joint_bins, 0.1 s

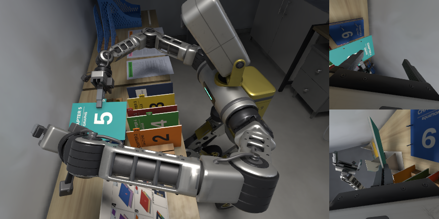R joints 105 45 -96 88 -32 43 36, 534 -48 218, 21 90 -39, -8 -38 -92, 3. L joints -43 140 52 71 -19 48 -105, 600 164 331, 53 -69 -49, 64 -6 77, 110. Torso joints 241. Base. Camera 382 503 728, -12 -67 -74, -97 23 -5

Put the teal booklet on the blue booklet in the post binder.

112 129 136 121 135 129 110 0 128 128 128 128 128 128 128 255 128 128 128 128
